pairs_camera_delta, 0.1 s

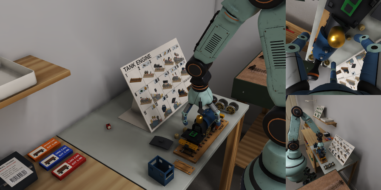R 229 83 1091, 15 75 65, -78 -30 54, 121, tips 0 -74 147, 57 33 146, -57 33 146. Base. Camera 744, -3 -85 -52

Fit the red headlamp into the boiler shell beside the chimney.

position x=+0 y=-2 z=-1 grip=-4 thumb thumb_x=+0 thumb_y=+8 thumb_z=+0 index index_x=+0 index_y=+0 index_z=+0 middle middle_x=-1 middle_y=+1 middle_z=+0 | base forward=+0 left=+0 turn_left=+0.0
